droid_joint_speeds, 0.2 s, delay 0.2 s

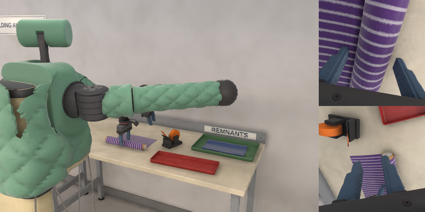R joints 95 56 -104 136 -118 77 -7, 619 -191 222, 39 1 -92, -92 -2 -39, 30. L joints 93 29 -120 110 81 -63 -6, 658 42 30, 0 0 -100, -100 -2 0, 70. Torso joints 727. Base. Camera -793 -1036 799, 84 47 -28, 49 -87 -1

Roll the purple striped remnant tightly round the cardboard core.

[0.00, 0.00, 0.00, 0.00, 0.00, 0.00, 0.00, 0.73, 0.05, 0.01, 0.07, -0.09, 0.13, -0.06, -0.15, 0.36, -0.001, 0.000, 0.000, 0.00]
